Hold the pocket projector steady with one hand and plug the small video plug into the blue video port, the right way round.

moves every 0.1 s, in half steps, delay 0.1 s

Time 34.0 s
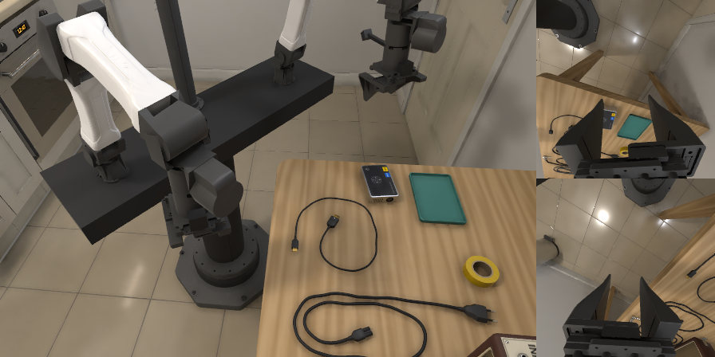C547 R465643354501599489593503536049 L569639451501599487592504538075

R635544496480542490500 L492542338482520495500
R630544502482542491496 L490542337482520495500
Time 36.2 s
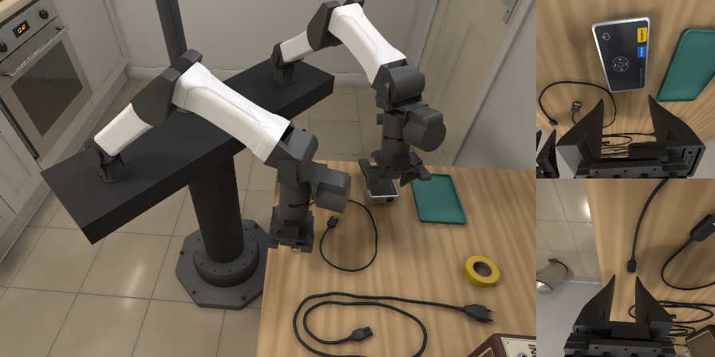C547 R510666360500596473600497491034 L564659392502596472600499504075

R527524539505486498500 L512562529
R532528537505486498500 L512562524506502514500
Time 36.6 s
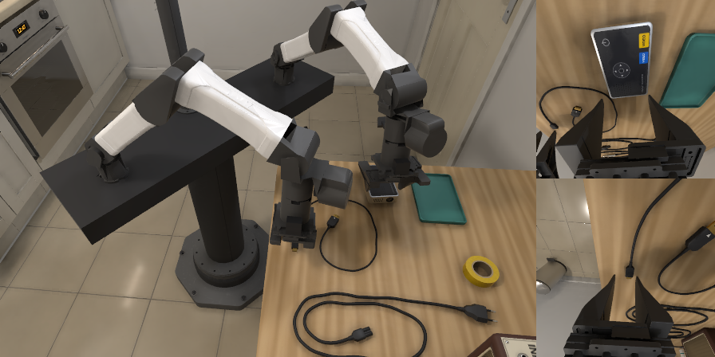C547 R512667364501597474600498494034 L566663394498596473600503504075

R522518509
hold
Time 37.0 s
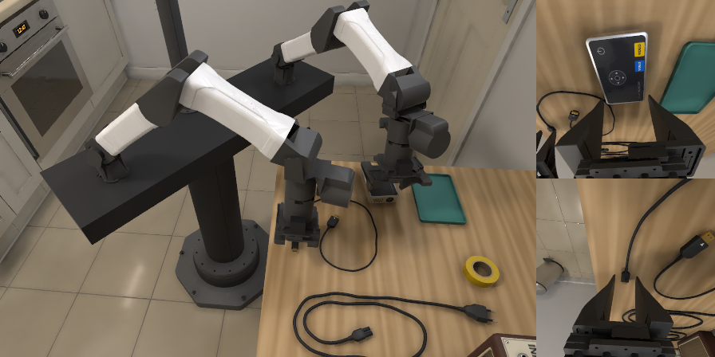C547 R513668365502597474600496496034 L567664395497596474600504504075

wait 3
R510524503499500502500 L487530500502500505500
R504532497495502504500 L478532495499500506500
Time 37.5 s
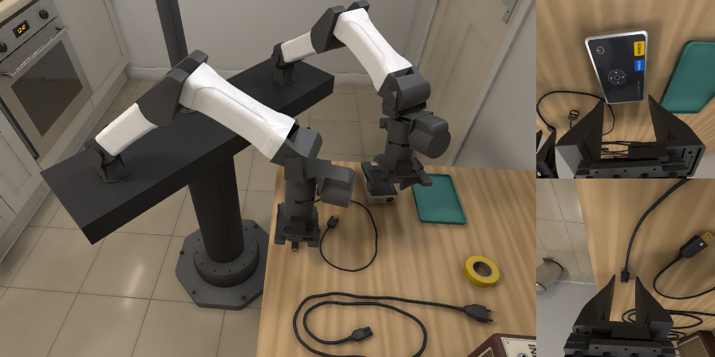C547 R513668365502597474600496496034 L567664395497596473600504504075

R500540500495504504500 L474550498501498507500
R497544501497504505500 L476566503503498508500
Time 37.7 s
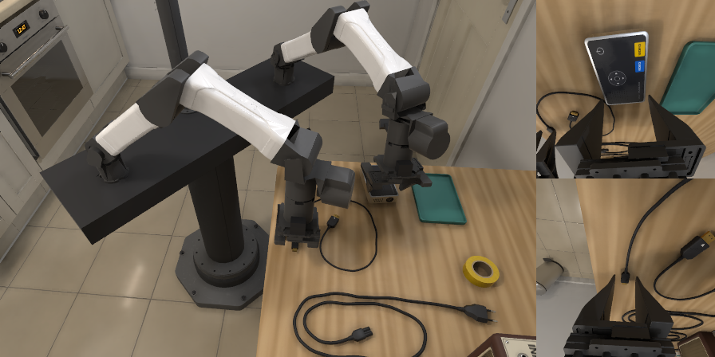C547 R513669365502597474600497495034 L566666395497596474600505504075

R496542503 L479562501503498508500
R495540504497502505500 L484554496
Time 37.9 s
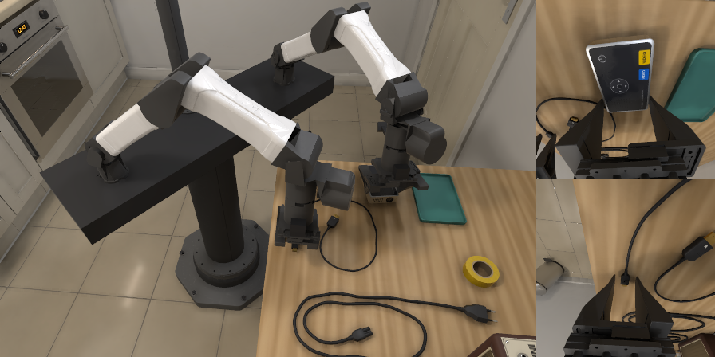C547 R513670365501597474600497495034 L565669396496597475600506504075

R493540505
hold
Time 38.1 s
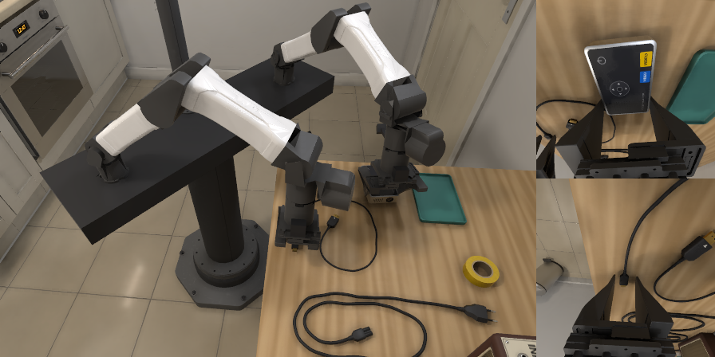C547 R514670365502596474600497495034 L565670395496597474600505505075

hold
hold
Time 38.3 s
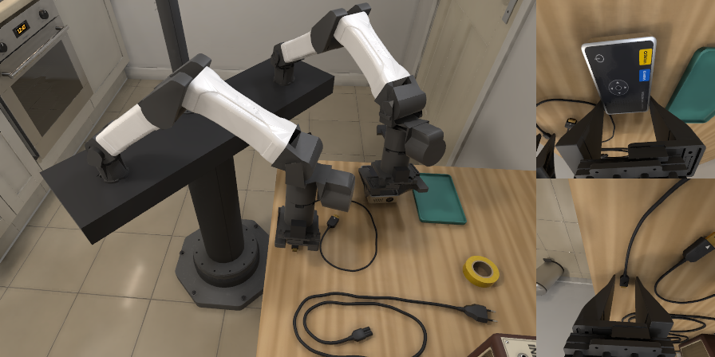C547 R514671365501596474600497495034 L565670395496596473600505504075

L482540504
R493532505497502505466 L482540504505500507460
L482540504505500507460
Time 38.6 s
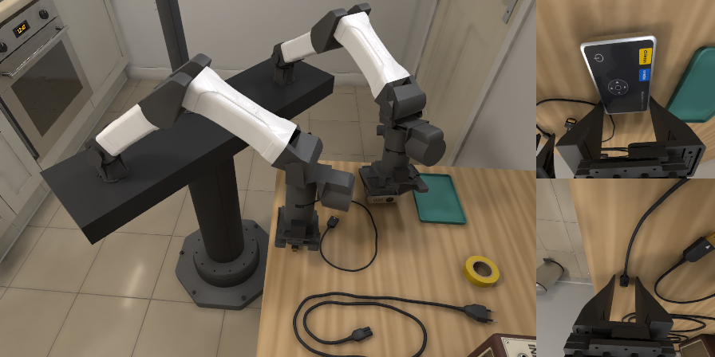C547 R514671365501596474600497495034 L566670395496596473600505504075

L482540504505500507460
L482540504505500507490
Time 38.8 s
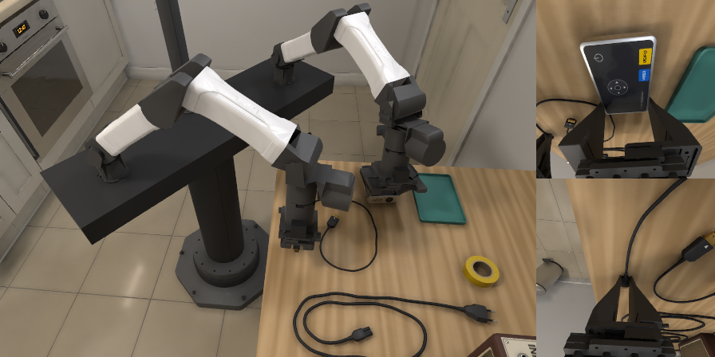C547 R514671364502596473600496495014 L566670395496596473600505504070

L482540504505500507490
L482540504505500507490
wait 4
R503490511500494496500 L492494498497496505500
R514452516500488487500 L500452491491492504500
R522436523503482477500 L505418487484482510500
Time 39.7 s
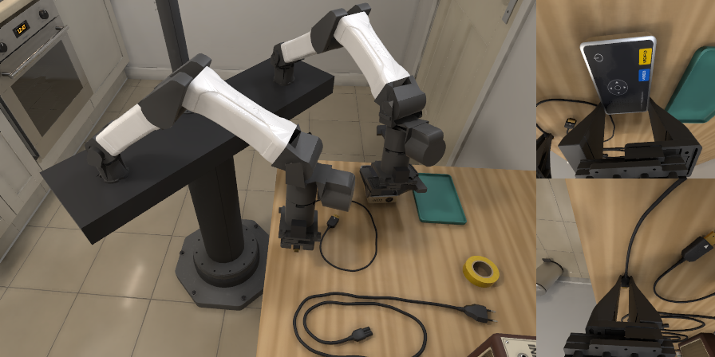C547 R514671364502596473600496494014 L566670395496596473600505504070

R527426530502476470500 L507392483477472513500
R536420535503470459500 L505384478472462519500
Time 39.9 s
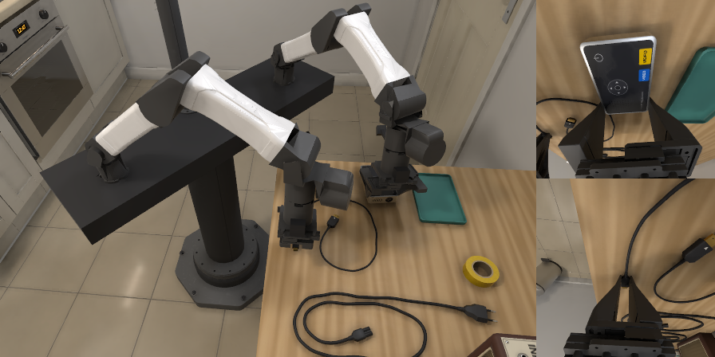C547 R514670365503596474600495496014 L566670395496596473600506506070

R544422536503466452500 L508384475468454522500
R547430531503466447500 L512384472465450524500
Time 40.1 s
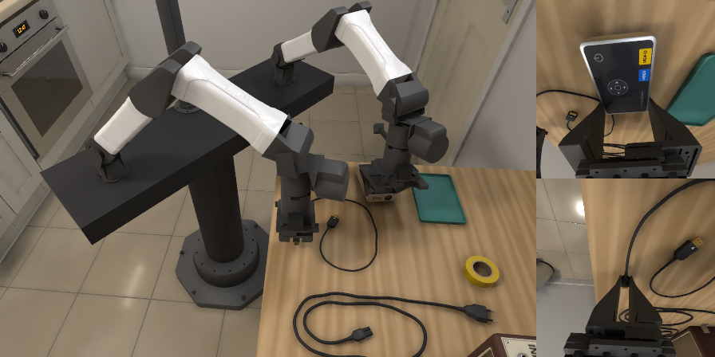C547 R514665367512596475599488501014 L565667395493595470598511514070

R547438522503466447500 L508392472466450527500
R550444521502464445500 L505406473466450530500
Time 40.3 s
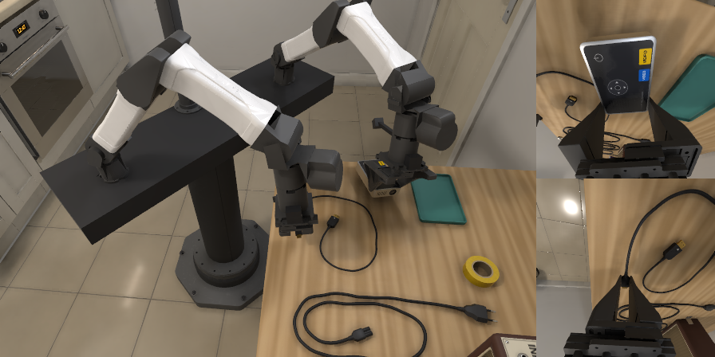C547 R515661369522595477598479508014 L567661394492593464596517524070

R552442522502464445500 L500416478469452533500
R553440528501462442500 L499422477470452536500
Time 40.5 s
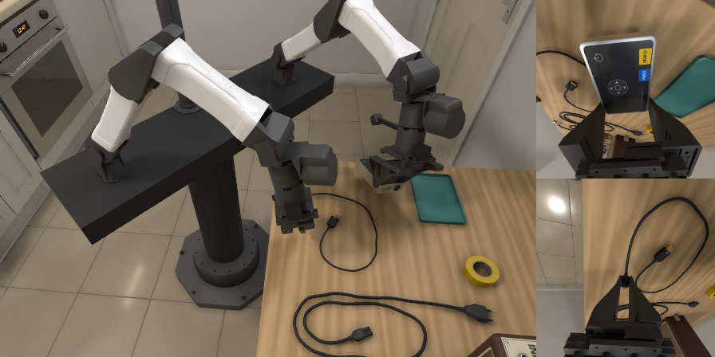C547 R517660370529593479595473512014 L567658393492591460593522531070

R554434526501462442500 L499420477470452536500
R554432526501462442500 L500416475467452537500
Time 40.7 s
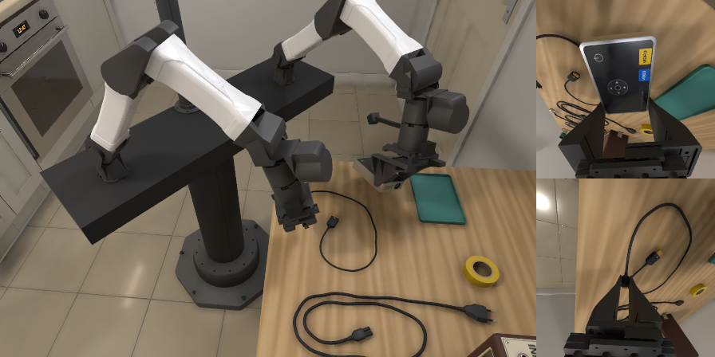C547 R518659372539590482591464518014 L567656393489589456587530539070

R552430525499462441500 L499412472467454537500
R551430524499462441500 L501408469467456537500
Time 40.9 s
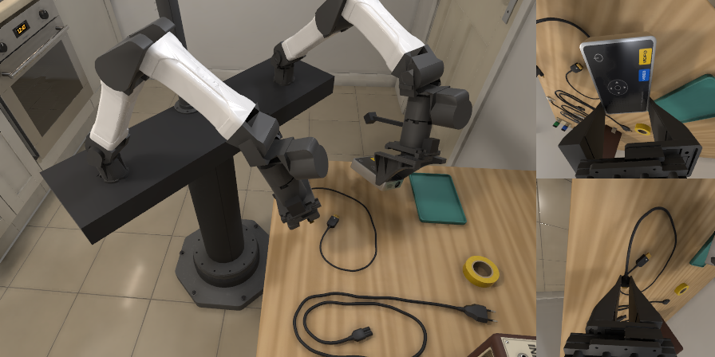C547 R521656375552585488584452526014 L567655393486586451577540549070

R547430527499462441500 L503408468466456539500
R544430528499462441500 L505408469465458541500
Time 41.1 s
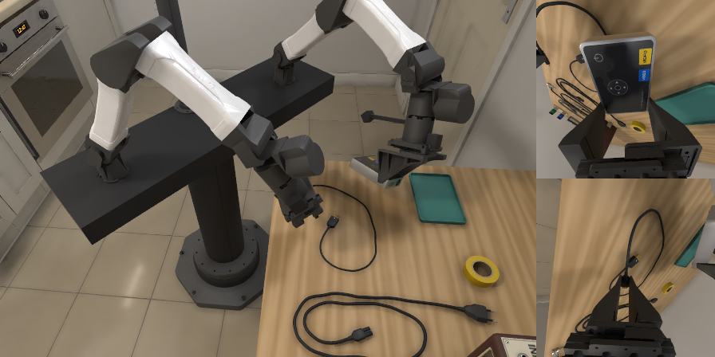C547 R524655377561579492577444532014 L567653392485583446569548555070

R543434527501462442500 L506410471467458542500
R537458528503462447500 L505408473468460544500
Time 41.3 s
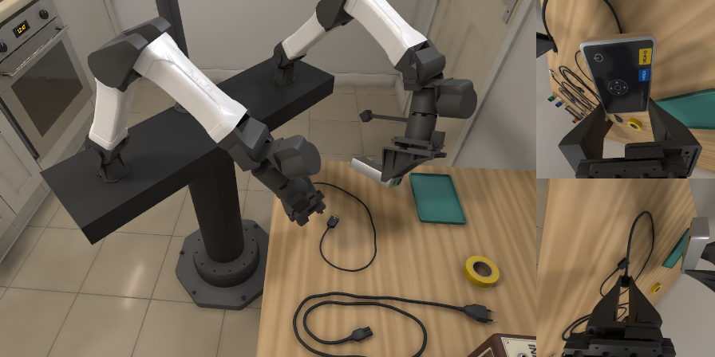C547 R526653379569573498568436536014 L567651392483579442559556559070

R532482530506464454500 L504406471470462545500
R532488530505464455500 L501404471469464547500
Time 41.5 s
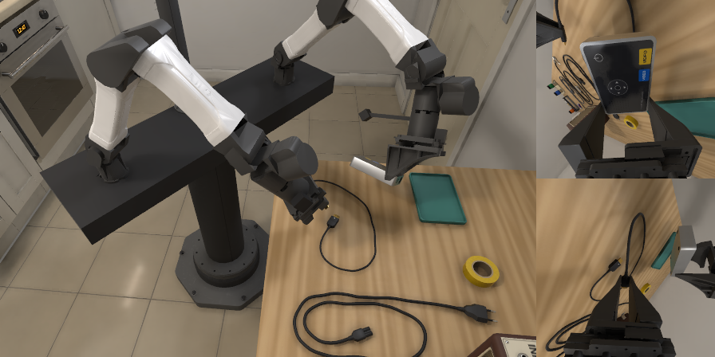C547 R527652380574567503561431539014 L567650391482577439550561561070

R529490531505464455500 L499404472469466547500
R528492533507464456500 L499404477470468550500
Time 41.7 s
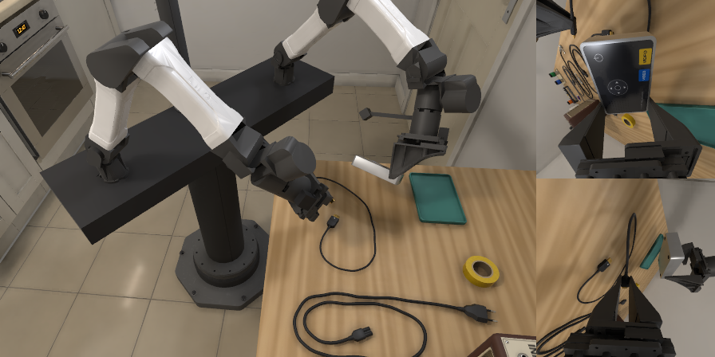C547 R531649383582557510548424543014 L568647390480572434535569564070

R527490534510466455500 L499402479471470551500
R533474533509466453500 L502402479471472552500
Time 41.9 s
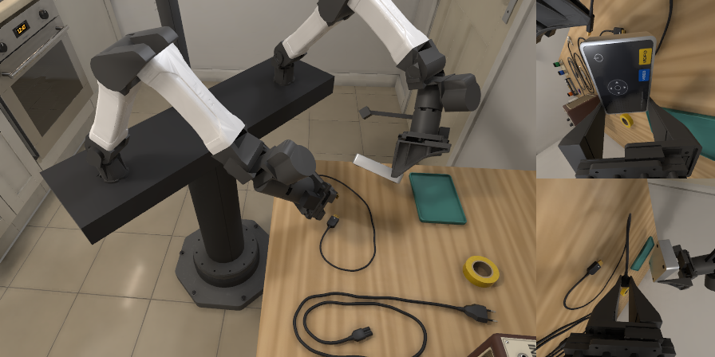C547 R533648385585549517538419545014 L567646389477568430523573564070

R538458531507464447500 L504404479472474553500
R538454540505462446500 L504428479476476555500
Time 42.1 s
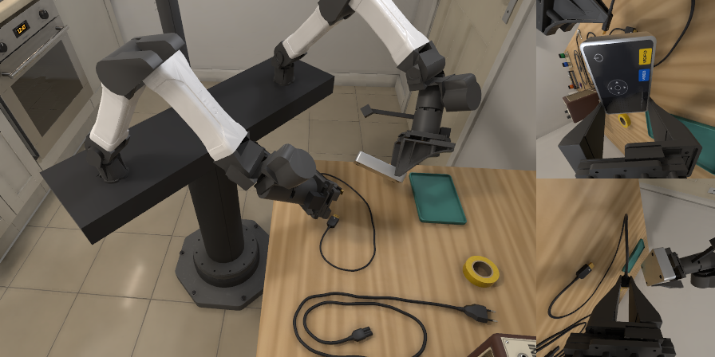C547 R534647386588543522530416546014 L567645389476565428513576564070

R536452548505460446500 L503450481481478558500
R535452550505460446500 L503460481482480561500
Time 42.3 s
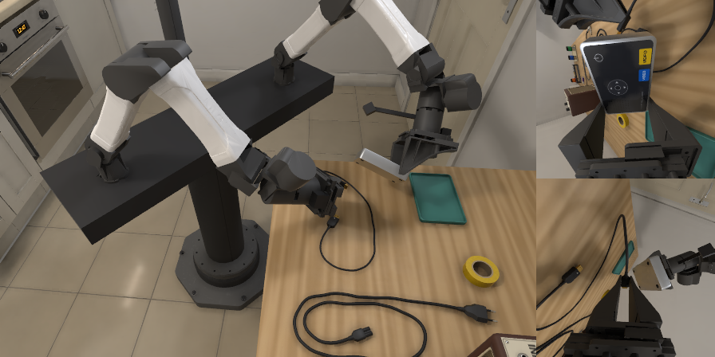C547 R536646389590534529517413547014 L568643388473560424500578562070

R534450547505460446500 L501464485485484564500
R532448543505460446500 L501466485485486569500
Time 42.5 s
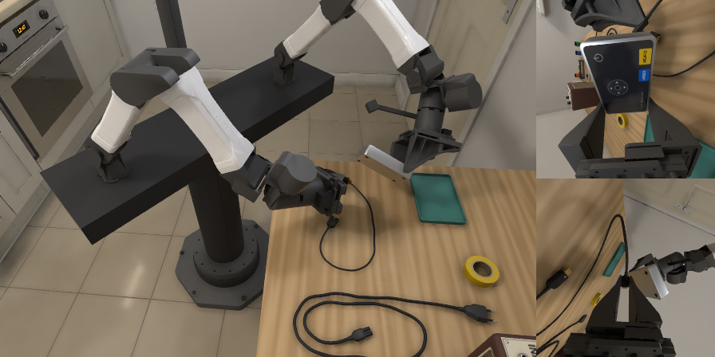C547 R539644392590522538502411546014 L568640387470553421485579559070

R529450544505460446500 L502468488485488571500
R524454544504460448500 L503470490487492572500
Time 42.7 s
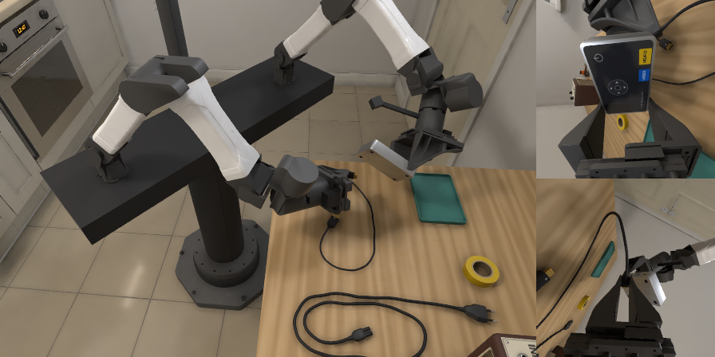C547 R541641394589512544489412545014 L568637385467547418473579556070

R521458547503460450500 L501470494490496571500
R517462545504462453500 L503468495490500567500
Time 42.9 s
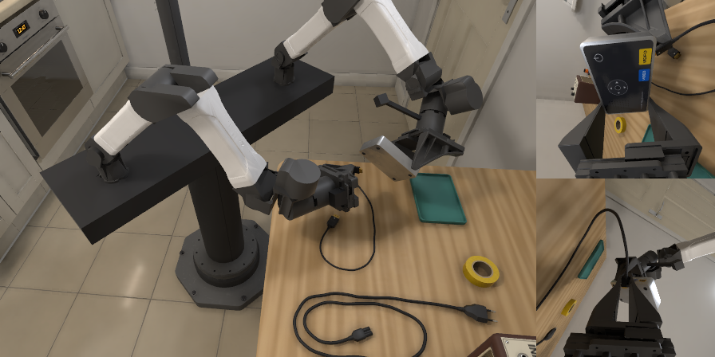C547 R544639395586502551476413543014 L568636384464541416460575553070

R515464541504464457500 L502468496491502561500
R510468537503468463500 L500474500493504553500
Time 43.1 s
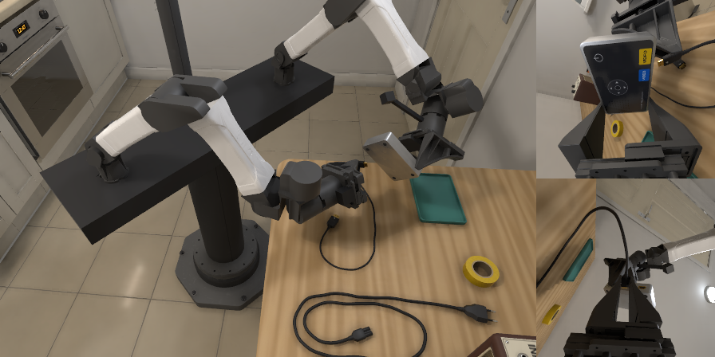C547 R546637397582493557465416541014 L569634383460535415450570552070

R507470531501472471500 L499482502494506546500
R502476526502478479500 L504478500493506535500
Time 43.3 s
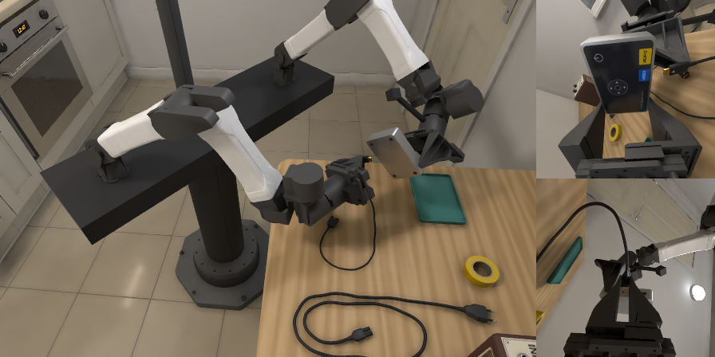C547 R547635399578486561455419538014 L569632383457529415444565551070

R502482522501482485500 L508474497490506524500
L510476498
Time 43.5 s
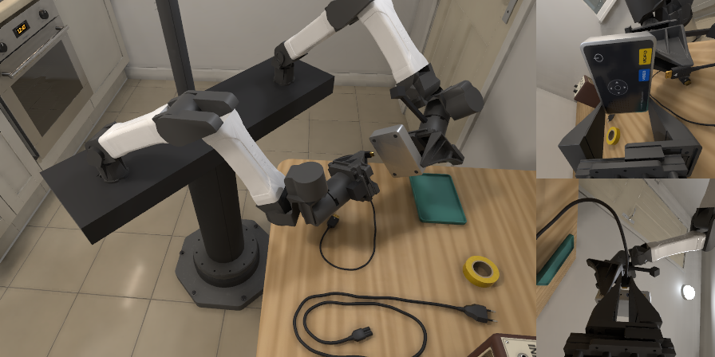C547 R548632399575482564450421536014 L569631382454526415439561551070

hold
hold
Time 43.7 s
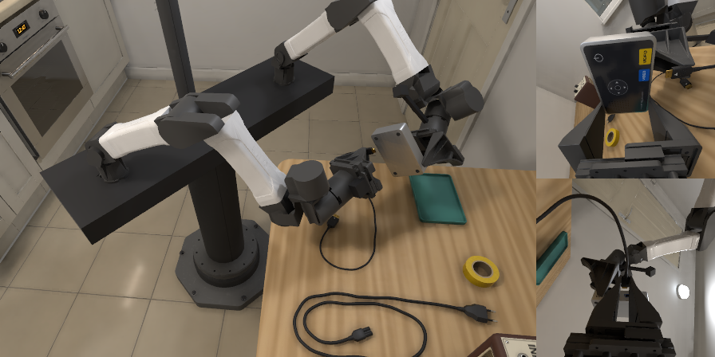C547 R548631399573480565447423535014 L569630382454524415438560551070

hold
hold
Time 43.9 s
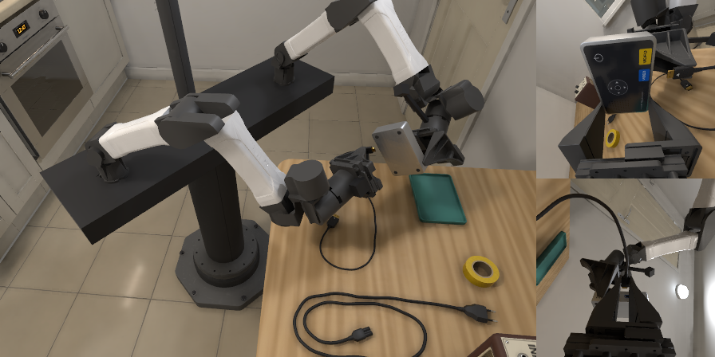C547 R548630400573479566447423535014 L569629382453523415437559550070

L508490502
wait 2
R511472514504498497500 L503478515495506506500
R521434516505500496500 L501468528498506508500
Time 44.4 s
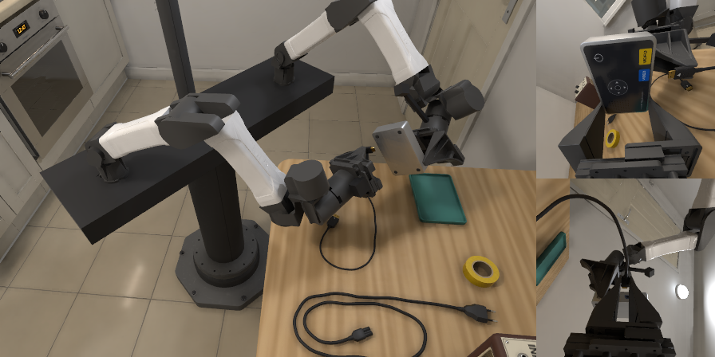C547 R548630400572479566447423534014 L569629382453523415437559550070

R527420521506502497500 L506468537500504513500
R531416523 L509468543502504517500
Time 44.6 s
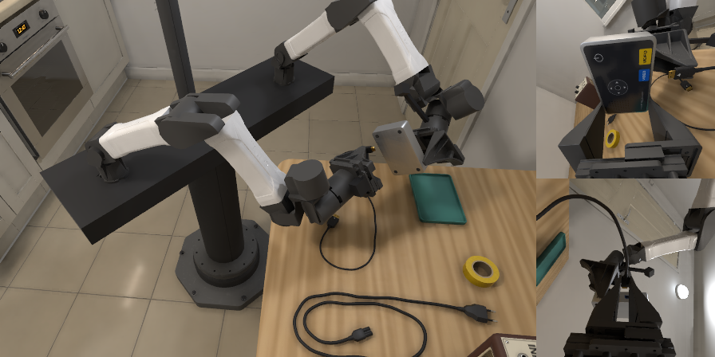C547 R548629400572479566446423534014 L569629382453523415437559551070

R530418520507504499500 L507468542502504517500
R527420517 L505466539502504517500
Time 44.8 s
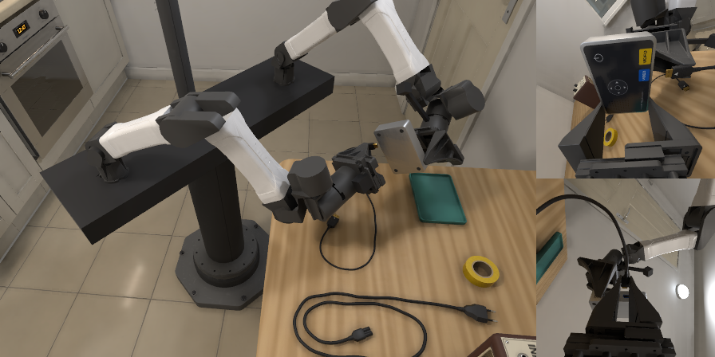C547 R550628401572479566447422533014 L570630384453523415435556551070

R523424512 L499460531
L493458526
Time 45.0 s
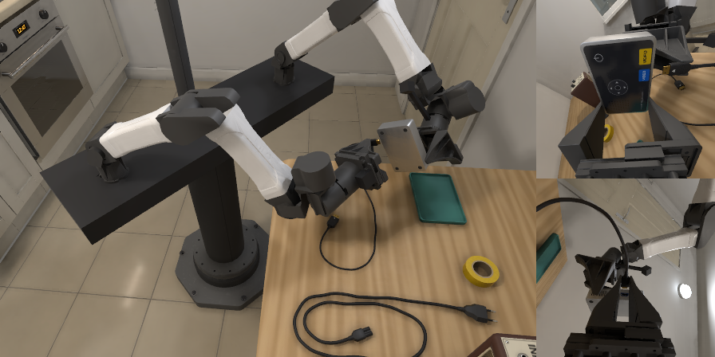C547 R551626403573479565448421532014 L571630386452523415433553552070

R512438506503502495500 L491456522495506506500
R510442507
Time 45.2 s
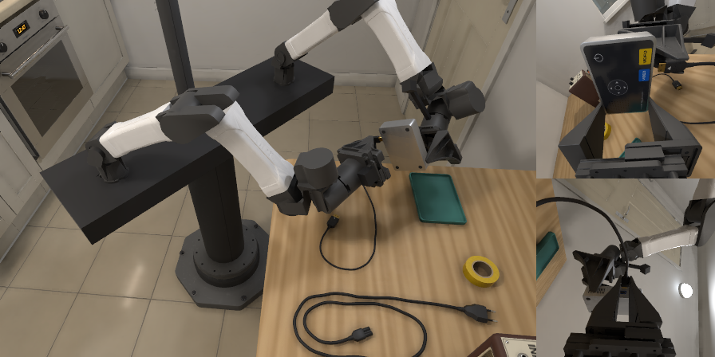C547 R552624403573479565449420532014 L572631387452524416431549553070

hold
hold
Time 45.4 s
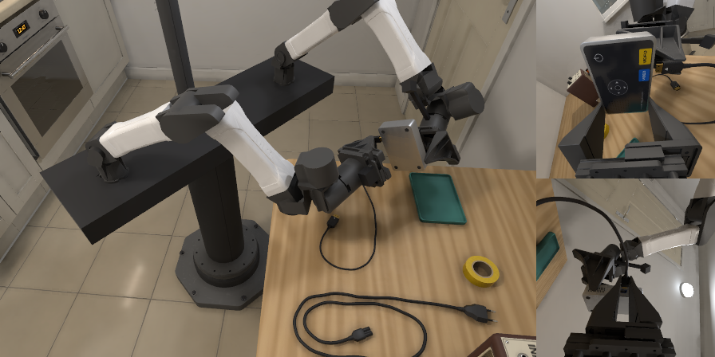C547 R552625403574479565449420532014 L571631387451524416431548554070

L496450516
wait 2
R507442508 L498446517
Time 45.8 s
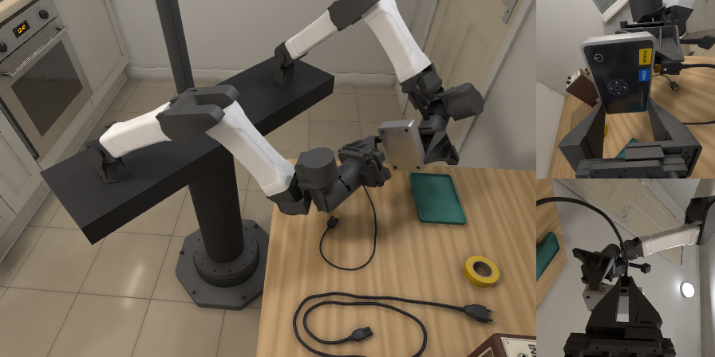C547 R552625403574479564450420532014 L571632387451524416430547554070

R507444508 L501442521
hold
L501440519
